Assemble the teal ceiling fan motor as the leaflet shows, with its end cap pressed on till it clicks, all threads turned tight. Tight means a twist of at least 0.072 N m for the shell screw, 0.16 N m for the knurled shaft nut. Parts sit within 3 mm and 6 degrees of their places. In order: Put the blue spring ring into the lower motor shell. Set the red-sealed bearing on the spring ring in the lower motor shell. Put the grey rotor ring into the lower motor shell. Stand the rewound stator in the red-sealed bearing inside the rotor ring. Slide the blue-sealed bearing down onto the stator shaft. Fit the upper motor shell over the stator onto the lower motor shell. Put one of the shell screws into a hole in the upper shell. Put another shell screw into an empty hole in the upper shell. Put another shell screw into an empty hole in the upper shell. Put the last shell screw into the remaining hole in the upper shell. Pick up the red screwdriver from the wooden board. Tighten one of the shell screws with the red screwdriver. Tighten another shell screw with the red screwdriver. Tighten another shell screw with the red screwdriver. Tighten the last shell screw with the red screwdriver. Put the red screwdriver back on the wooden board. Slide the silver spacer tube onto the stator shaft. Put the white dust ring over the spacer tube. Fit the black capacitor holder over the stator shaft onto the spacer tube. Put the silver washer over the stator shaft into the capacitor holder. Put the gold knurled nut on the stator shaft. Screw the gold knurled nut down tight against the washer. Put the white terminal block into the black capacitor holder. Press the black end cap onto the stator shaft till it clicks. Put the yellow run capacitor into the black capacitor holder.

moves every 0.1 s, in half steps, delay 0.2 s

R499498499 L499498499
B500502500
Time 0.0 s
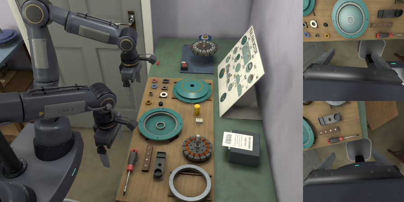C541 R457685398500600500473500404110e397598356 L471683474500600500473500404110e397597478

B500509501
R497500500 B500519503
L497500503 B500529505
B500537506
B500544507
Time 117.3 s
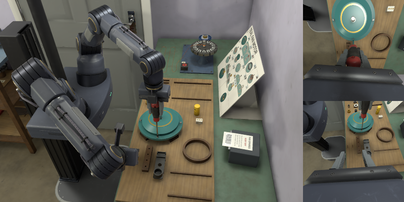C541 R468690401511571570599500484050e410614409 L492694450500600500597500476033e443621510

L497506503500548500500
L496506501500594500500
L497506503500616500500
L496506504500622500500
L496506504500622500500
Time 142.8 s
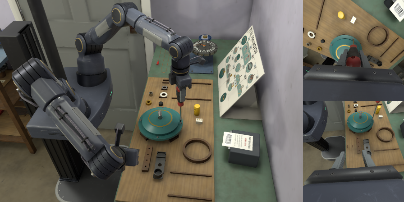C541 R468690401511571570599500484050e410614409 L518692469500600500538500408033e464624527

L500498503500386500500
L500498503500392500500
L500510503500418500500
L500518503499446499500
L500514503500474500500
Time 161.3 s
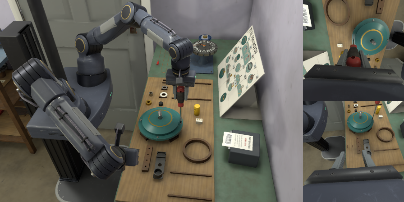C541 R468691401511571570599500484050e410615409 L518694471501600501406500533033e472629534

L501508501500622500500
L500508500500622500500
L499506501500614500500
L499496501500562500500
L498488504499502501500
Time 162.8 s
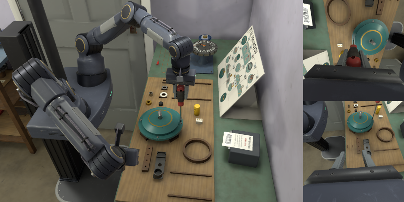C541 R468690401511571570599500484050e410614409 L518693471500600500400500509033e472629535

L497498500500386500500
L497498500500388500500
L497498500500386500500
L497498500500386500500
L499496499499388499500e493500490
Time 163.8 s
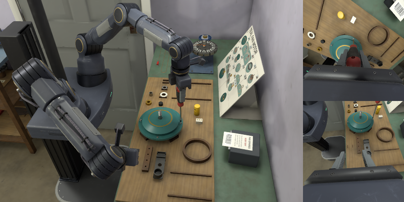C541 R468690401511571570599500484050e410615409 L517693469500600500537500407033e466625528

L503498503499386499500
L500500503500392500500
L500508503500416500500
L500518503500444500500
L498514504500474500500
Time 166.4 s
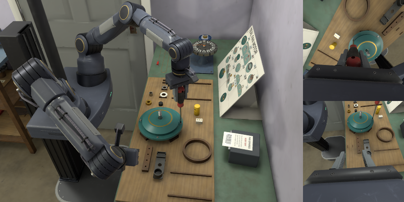C541 R468690401511571570599500484050e410615409 L517694471500600500405500470033e471628533

L500508503499624501500
L500508503499624501500
L499508501500626500500
L500508500500624500500
L500508500500624500500
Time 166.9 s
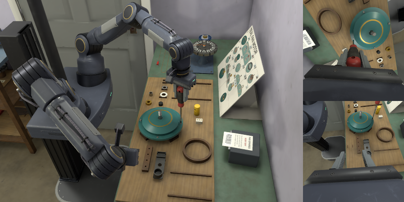C541 R468690401511571570599500484050e410614409 L518694471500600500428500570033e474630536

L501506501500612503500e517524506
L500496503499560501500
L498488504499500501500
L496486504500444500500
L494490503500406500500
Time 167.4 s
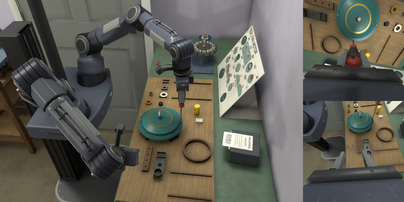C541 R468691401511571570599500484050e410614409 L519694470500600500500500600033e477634537

L496496504500390500500
L496496504500386500500
L496496504500388500500
L494498503500386500500
L496500501500388500500
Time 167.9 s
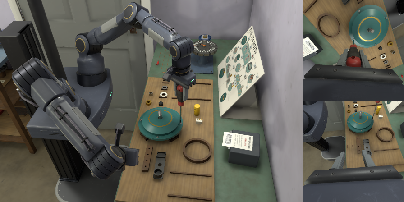C541 R468690401511571570599500484050e410614409 L518693471500600500424500565033e474631536

L496498501500386500500e492496491
L496498501500386500500
L496498501500388500500
L496498498500386500500
L497498500500386500500
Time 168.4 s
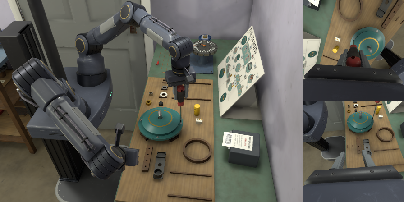C541 R468690401511571570599500484050e410614409 L517693471500600500405500469033e471628534

L497498500500386500500
L497498500500384500500
L499498499500386500500
L500498500500390500500
L500498500499386499500
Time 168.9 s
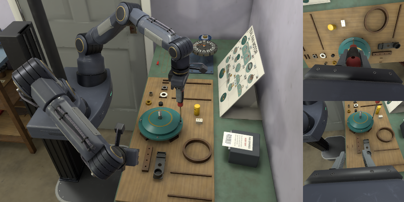C541 R468690401511571570599500484050e410614409 L517693470500600500477500403033e468626530

L500498500499386499500
L501498501500388500500
L501498501500388500500e495504489
L500498503500388500500
L500498503500392500500
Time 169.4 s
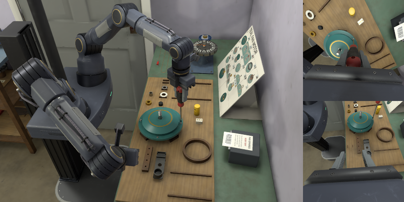C541 R468690401511571570599500484050e410614409 L518693469500600500571500430033e464625526

L500508503500414500500
L500518503499444499500
L498514504499472499500
hold
hold
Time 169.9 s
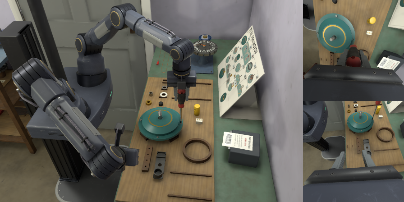C541 R468690401511571570599500484050e410614409 L518694469500600500600500496033e463625524

L499508501501544501500
L496508501500588500500
L494508503500610500500
L496508504500614500500
L496508504500614500500
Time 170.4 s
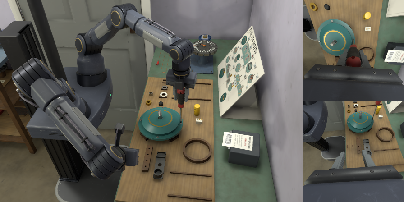C541 R468690401511571570599500484050e410615409 L518694469500600500592500461033e463625525

L496508504500614500500
L497508506500610500500
L497508506500612500500
L497508506500614500500
L498506504500610500500
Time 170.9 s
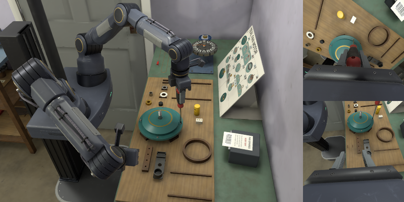C541 R468690401511571570599500484050e410615409 L517694470500600500517500401033e466625528

L498506504500612500500
L500506506500612500500
L500506506500612500500e521514519
L500506506500612500500
L500506506499614501500
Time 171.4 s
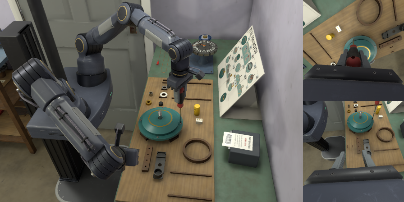C541 R468690401511571570599500484050e410615409 L517694470500600501428500431033e469627531

L500506506499614501500
L500506503500612500500
L500506503500608500500
L500506503499592501500
L500506503499572501500
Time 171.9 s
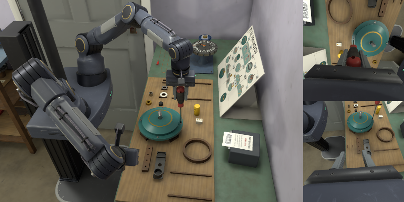C541 R468690401511571570599500484050e410614409 L518694471500600501403500523033e473629535

L500506503500564500500
L499506501500558500500
L500506503499538501500
L498506504499518501500
L497506503
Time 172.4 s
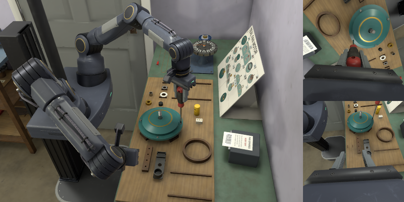C541 R468690401511571570599500484050e410614409 L518694471501600501432500573033e475631536

hold
hold
L497496503500500500500
L497484503500496500500
L494462506
L491448508500492500500
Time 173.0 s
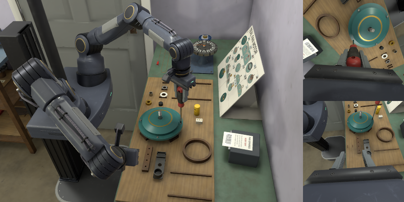C541 R468691401511571570599500484050e410614409 L518694471500600500433500574033e475631536

L483456519500454500500
L477474531500414500500
L474484536500394500500
L472486535500388500500e480464531
L470490535500390500500
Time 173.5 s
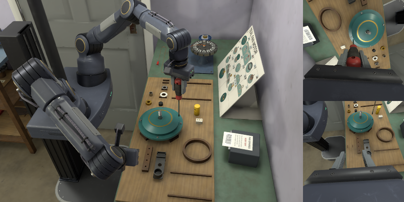C541 R468690401511571570599500484050e410614409 L515686474500600500413500550033e471625539

L469494538500388500500
L469496538499388501500
L469496538499386501500
L469498538500390500500
L471500536500390500500
